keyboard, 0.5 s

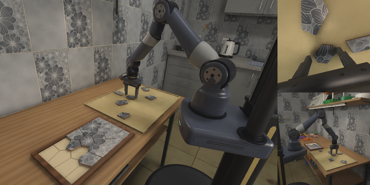R -14 446 942, 0 100 0, -84 1 54, 71. Base. Camera 479, 3 41 91, 100 -8 0

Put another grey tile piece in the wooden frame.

> a1 f8 s1
